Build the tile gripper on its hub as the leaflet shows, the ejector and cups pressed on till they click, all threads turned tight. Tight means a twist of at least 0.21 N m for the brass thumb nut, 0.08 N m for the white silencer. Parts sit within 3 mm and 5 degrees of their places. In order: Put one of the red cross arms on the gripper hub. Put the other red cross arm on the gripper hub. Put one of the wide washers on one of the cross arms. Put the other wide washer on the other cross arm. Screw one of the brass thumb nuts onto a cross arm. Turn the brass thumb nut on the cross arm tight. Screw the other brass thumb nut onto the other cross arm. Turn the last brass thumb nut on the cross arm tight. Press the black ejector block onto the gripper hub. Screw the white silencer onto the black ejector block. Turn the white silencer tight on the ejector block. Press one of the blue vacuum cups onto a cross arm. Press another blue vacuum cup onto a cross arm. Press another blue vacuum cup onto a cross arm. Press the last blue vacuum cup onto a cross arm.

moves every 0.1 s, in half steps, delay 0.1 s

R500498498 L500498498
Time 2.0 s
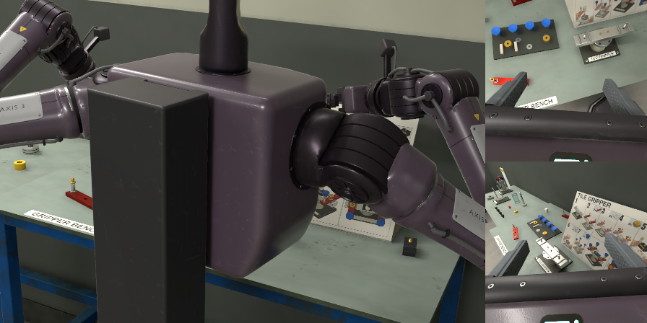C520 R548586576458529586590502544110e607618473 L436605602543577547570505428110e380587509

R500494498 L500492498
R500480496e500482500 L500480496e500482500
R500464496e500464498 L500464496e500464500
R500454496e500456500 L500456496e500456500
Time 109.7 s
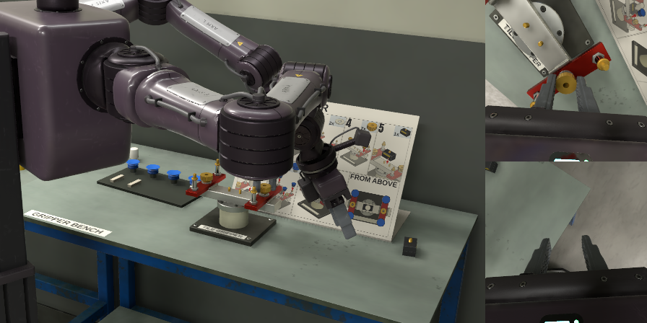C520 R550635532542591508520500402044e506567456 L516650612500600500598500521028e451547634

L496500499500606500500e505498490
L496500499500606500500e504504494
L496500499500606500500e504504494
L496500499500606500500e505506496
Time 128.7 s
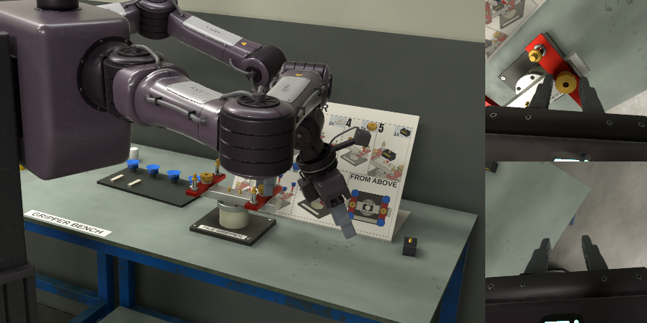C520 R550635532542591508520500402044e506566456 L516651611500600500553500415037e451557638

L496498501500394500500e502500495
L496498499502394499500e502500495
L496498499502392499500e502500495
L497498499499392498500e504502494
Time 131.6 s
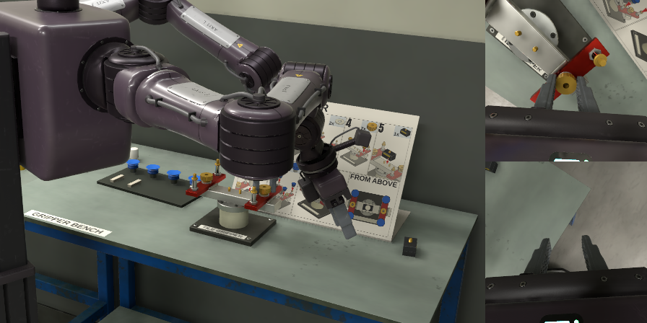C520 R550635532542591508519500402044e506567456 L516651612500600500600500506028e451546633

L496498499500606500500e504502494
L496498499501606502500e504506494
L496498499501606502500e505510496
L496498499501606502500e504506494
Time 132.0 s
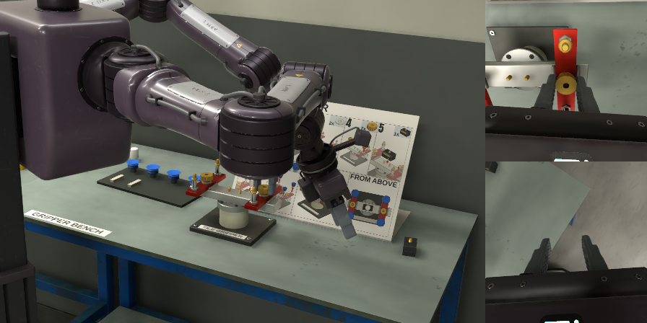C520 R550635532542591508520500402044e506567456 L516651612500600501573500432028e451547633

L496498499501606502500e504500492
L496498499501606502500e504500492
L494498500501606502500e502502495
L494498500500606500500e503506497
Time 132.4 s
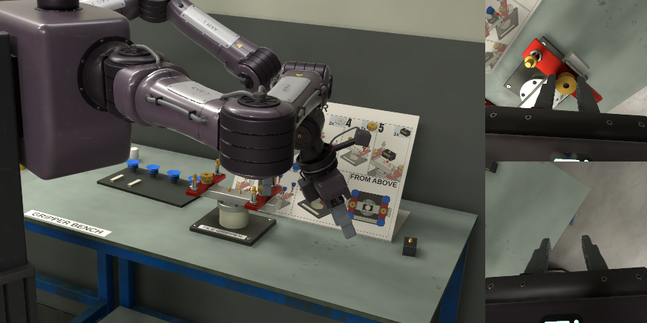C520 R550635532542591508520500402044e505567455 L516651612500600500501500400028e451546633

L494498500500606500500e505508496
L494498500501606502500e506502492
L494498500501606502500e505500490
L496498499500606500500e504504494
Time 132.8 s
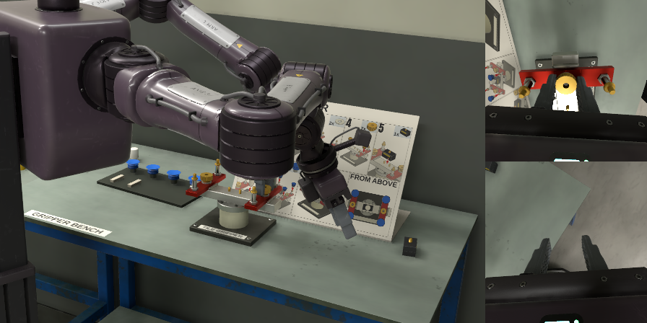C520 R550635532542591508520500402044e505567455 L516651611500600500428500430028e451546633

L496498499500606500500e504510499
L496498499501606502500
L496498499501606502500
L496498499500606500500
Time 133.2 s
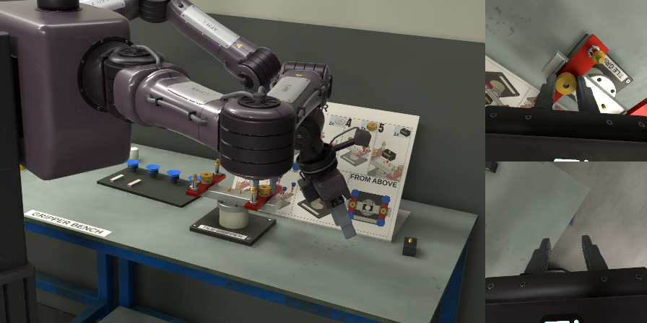C520 R550635532542591508520500402044e506567456 L516651611500600500400500504028e451544631

L496498499501606502500
L496498501501582502500
L496498501500538500500
hold
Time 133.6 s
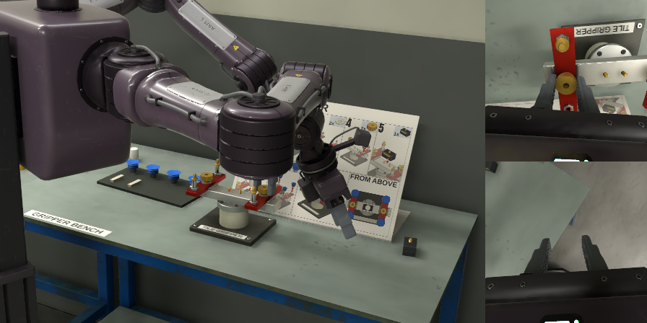C520 R550635532542591508520500402044e506567456 L516651611500600500424500565028e451540628

L496498501500500500500
hold
L496498499500500500510
L496498499500500500509
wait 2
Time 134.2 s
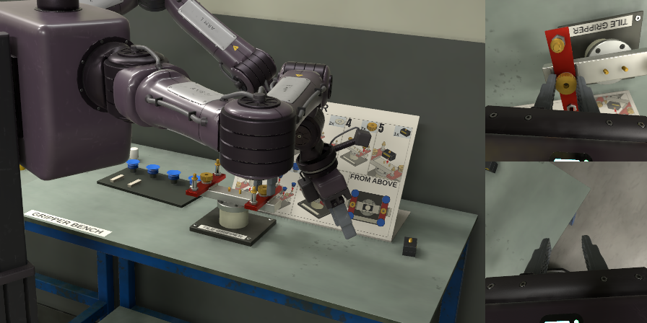C520 R550635532542591508520500402044e506567456 L515651611500600500424500565038e451540628

L498498501500474500500
L498498501500430500500
L496500501500402500500
L496500501500392500500
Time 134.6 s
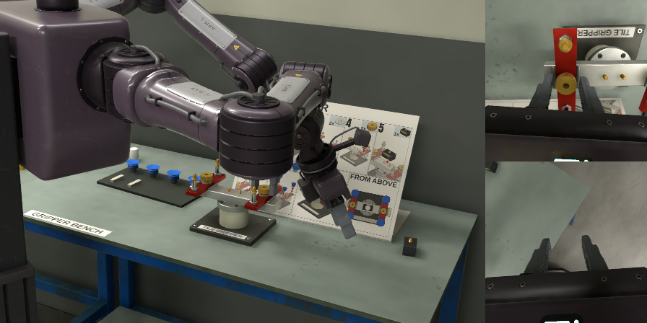C520 R550635532542591508520500402044e506567456 L516651611500600500407500536037e451543631

L496498501500392500500
L498498501500392500500
L497498499502392499500
L497498499502390499500
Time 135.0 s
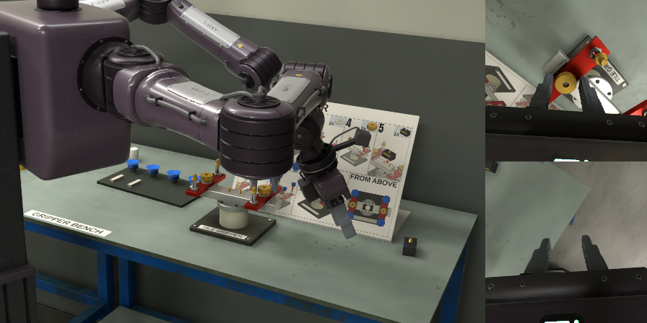C520 R550635532542591508520500402044e506567456 L516651612499600500410500455037e451550635

L496500499499390498500
L496500501499392498500
L496498501500392500500
L496498499500392500500e504518499
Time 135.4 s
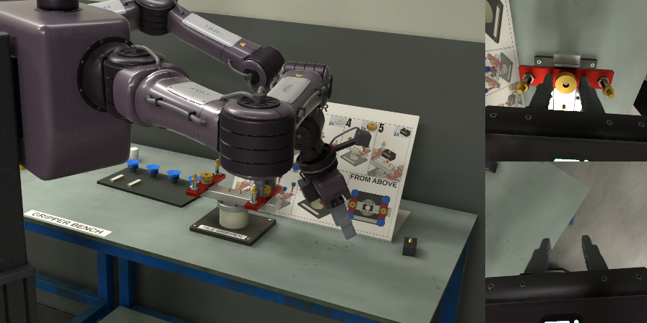C520 R550635532542591508520500402044e506567456 L516651612500600500473500404037e450557638

L496498499502392499500e506502492
L497498499502390499500e504496492
L497498499500390500500e502500495
L496498501500392500500e501502497
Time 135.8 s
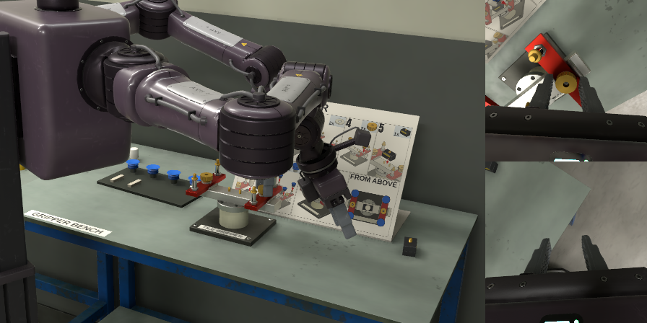C520 R550635532542591508520500402044e506567456 L515651611500600500553501415037e451557638

L496498501500392500500e504504494
L498500501500390500500e504504494
L497500499502390499500e502500495
L496498499502392499500e502500495
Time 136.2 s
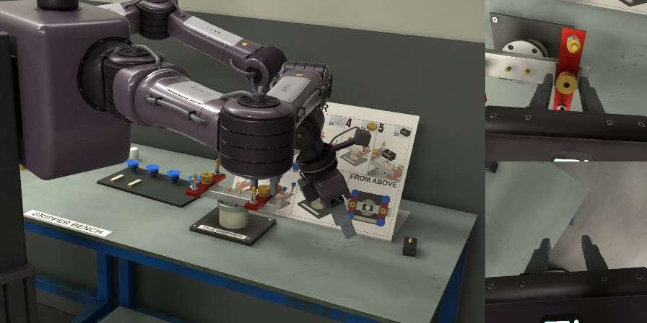C520 R550635532542591508520500402044e506567456 L516651612499600500598501482037e451557638

L496498499500392500500e501502497
L498498501499390498500e504502494
L498498501500390500500e504504494
L496498501500390500500e504506494
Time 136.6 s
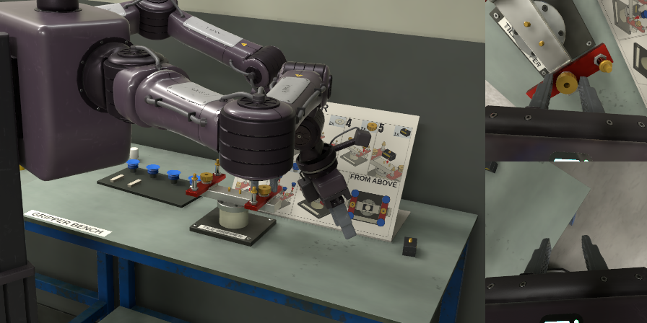C520 R550634532542591508520500402044e506566456 L516651611500600500580500560037e451557638

L496500499500392500500e501502497
L496498499500392500500e502498495
L496498499502392499500e501502497
L496498499502392499500
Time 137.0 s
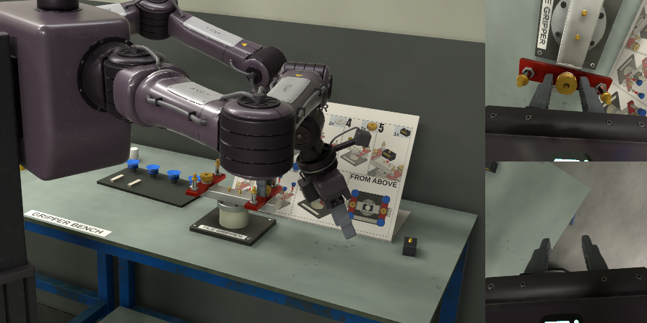C520 R550635532542591508520500402044e506567456 L516651612499600500510500600037e451557638

L498498501499416498500
L498500501499458498500
L496500501
hold
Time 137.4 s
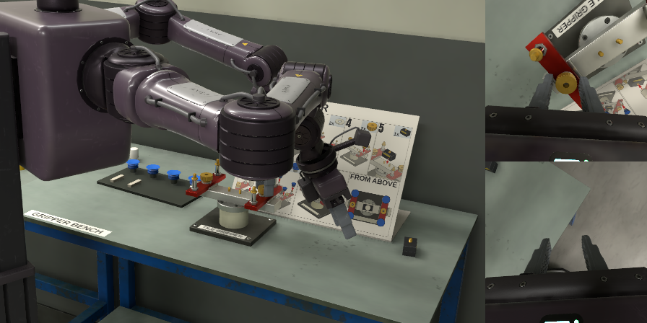C520 R550635532542591508520500402044e506567456 L516651612500600501461500592037e450560639

L496498499500502500463
hold
hold
hold
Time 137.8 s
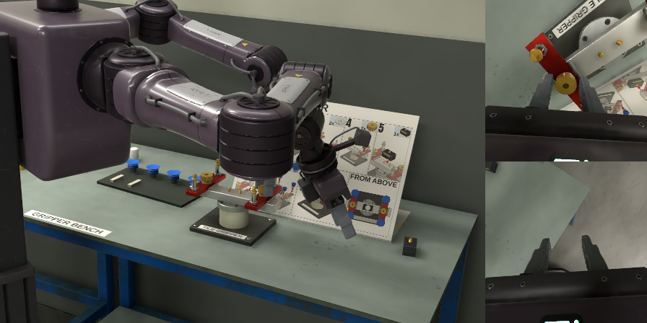C520 R550635532542591508520500402044e506567456 L515651612500600501462499592037e450560639

hold
hold
hold
hold
L497498499500524500500e505488490
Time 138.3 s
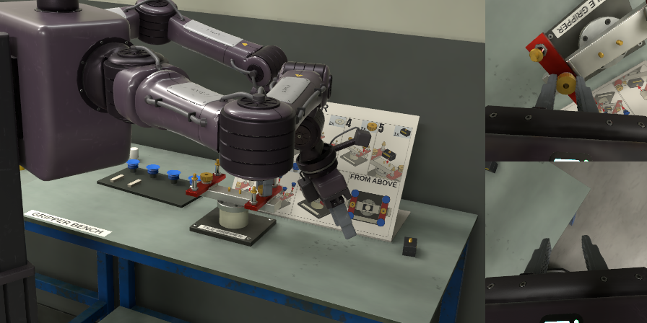C520 R550635532542591508520500402044e506567456 L515651611500600500462500592026e450560639

L497498499500566500500
L497498499500594500500
L497498499500604500500
L497498499500604500500e506470481
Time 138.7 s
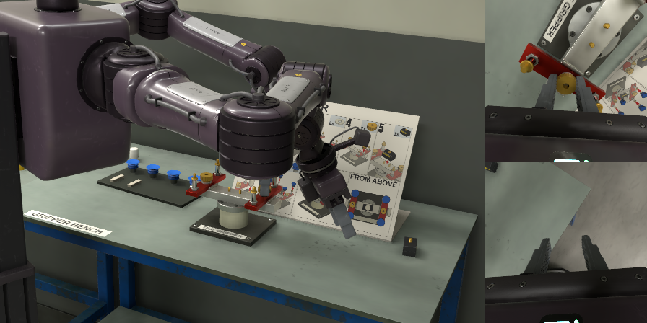C520 R550635532542591508520500402044e506567456 L515651612500600500513500599026e451555638

L497498499500604500500
L497498499501606502500
L496498499501606502500
L496498499500606500500
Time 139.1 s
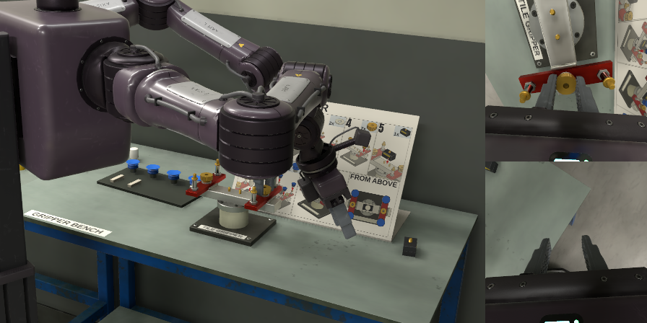C520 R550635532542591508520500402044e506567456 L516651612499600501580500560026e451549634

L496498499500606500500e502484487
L496498499500608500500e504498492
L496498499500608500500e503504497
L496498501498608501500e503504497
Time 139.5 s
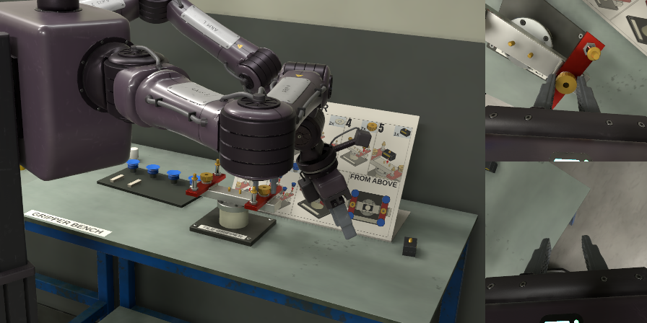C520 R550635532542591508519500402044e506567456 L516651611500600501599500486029e451547633

L496498501500608500500e503504497
L497500503500606500500e502500495
L496500501500608500500e506502492
L496498499500584500500
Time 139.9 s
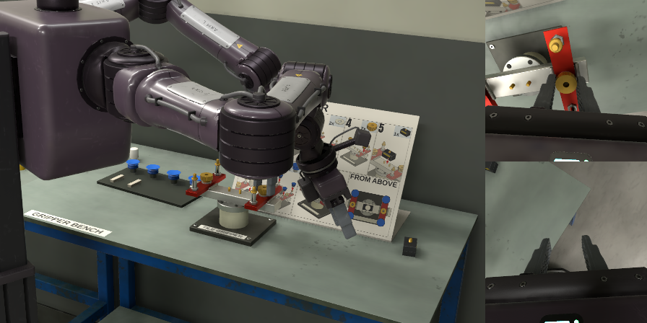C520 R550635532542591508520500402044e506567456 L516651612500600500559500419029e451547633

L496498499500540500500
hold
hold
R503486509500490500500 L498498501500502500513
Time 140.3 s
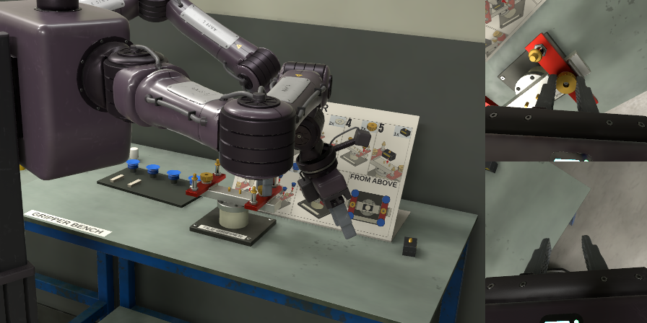C520 R550635532542591508520500402044e506567456 L515651611500600500535500406026e451546633

R513480523501480497500 L498496501
R531498546501474497500 L498482501
R550520569502468495500 L496464501
R556532580502464495500 L491434505502494495500
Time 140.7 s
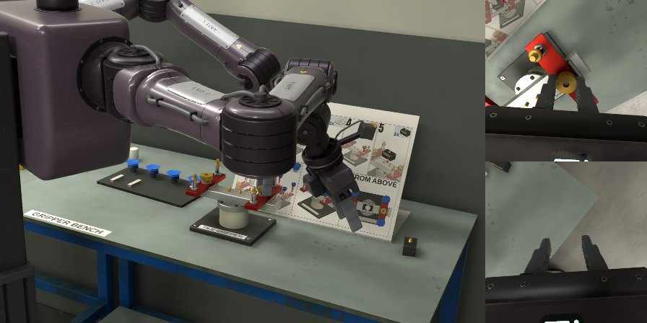C520 R556634540541590515535500406044e510566459 L516651611499600500535500406029e450545633

R553532577502464495500 L476424515504486492500
R553534577502464495500 L453444534504482492500
R556534580504464494500 L432466552505480490500
R557536582505464496500e542508559 L420484563505478490500
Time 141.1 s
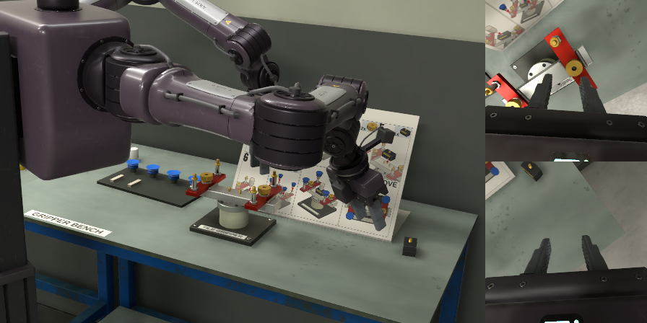C520 R569642557538588527559500419044e520568470 L509637617505600503545500411039e439535644

R556536580503464497500e543506565 L417494564504480492500
R558532579504464494500e540508569 L417496564504480494500
R555534576505464496500 L416496562506480494500
R555534576505464496500 L416496562506480494500
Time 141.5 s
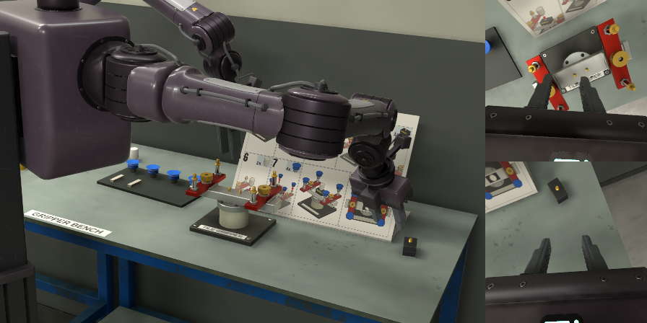C520 R582650575531587539579500438044e528570485 L491635631511599508559500419039e422533657

R553534577505464496500 L417498564506482494500
R554534578505464496500 L417498564506482494500e417498534
R550534574506466498500 L415498565506480494500e412498527
R533534550504472499500 L415496565506480494500e405518530
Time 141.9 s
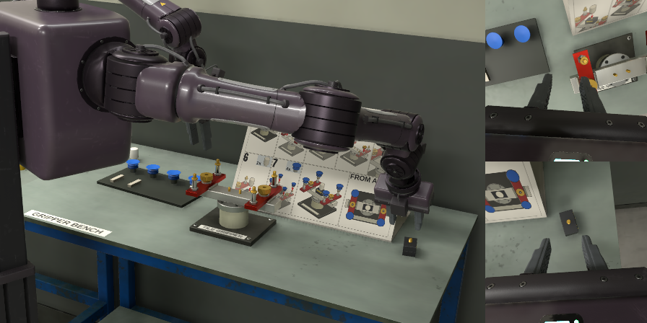C520 R594658592520585549592500462044e533574507 L473635645515598515570500428039e401532666

R515532524503480497500 L414496563509480495500e401538531
R503518508 L414496563509482495500
R497504499502498499500 L414496563509482495500e393550515
L415496565509480495500
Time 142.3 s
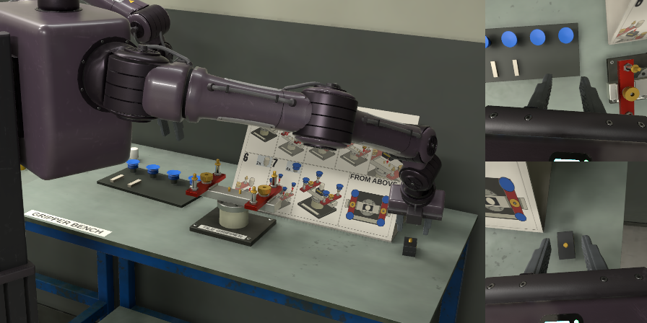C520 R598664597515584553596500473044e534577513 L455634659517596523579500439039e377541671

R497498499500500500500 L415498566509480495500
L417498566509480495500
L417498564509480497500
L416498562509480497500
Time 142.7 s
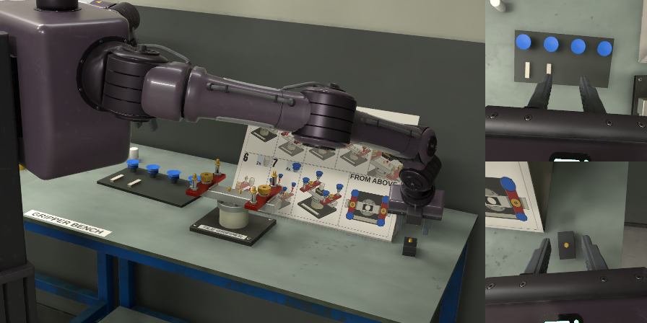C520 R598664597514584553596500474044e534577514 L437634674518593531588500452039e352556666

L420498561509482497500
L431500550508484497500
R499498498 L450502537506486498500e462530471
L473502520504492501500e486500490
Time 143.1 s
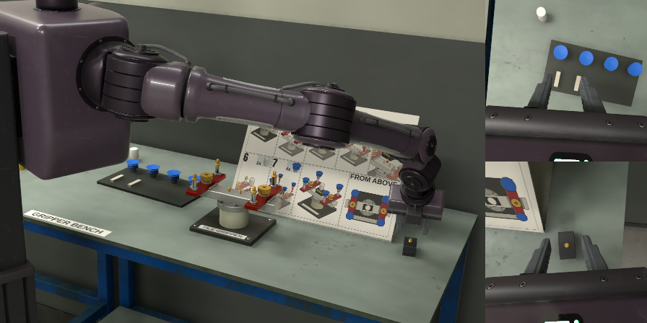C520 R598664597514584553596500474044e533577514 L421634685516591538593499464039e337571657

hold
hold
hold
hold
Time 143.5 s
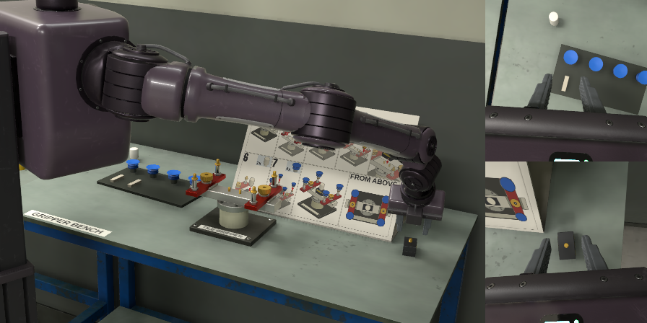C520 R598664597514584553596500474044e534577514 L419634687514591540594500466039e336570656

hold
hold
R497498499 L501498496
hold
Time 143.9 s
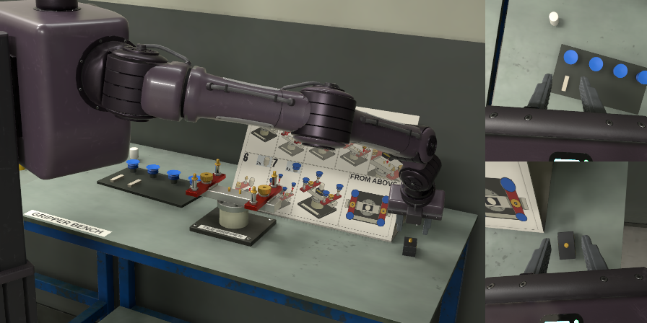C520 R598664597514584553596500474044e534577514 L419634687514591540594500466039e336570656

hold
L497500499
hold
R497506497
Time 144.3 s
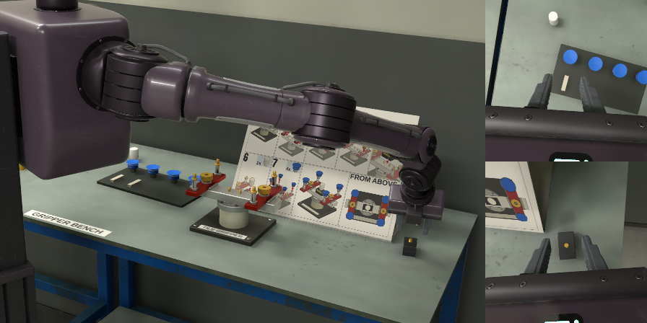C520 R598664597514584553596500474044e534577514 L419634687514591540594500466039e336570656

R497520497500498500500
R497534499
R497542499 L499498498
R497538499
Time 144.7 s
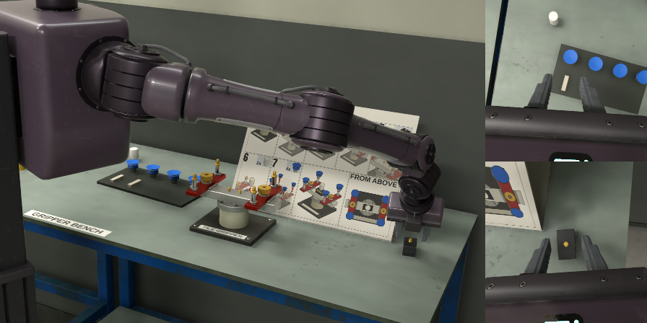C520 R598671597514584553597500474044e533581517 L419634687514591540594500466039e336570657

R497528497
R497514499
hold
hold
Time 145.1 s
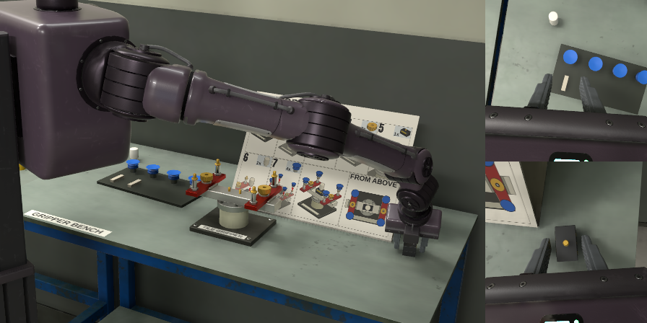C520 R598675597514584553597500474044e532583518 L419634687514591540594500466039e336570657

R499498498499500498460
R499498498499500498460
R497498499500500500460
R497498497500500500461
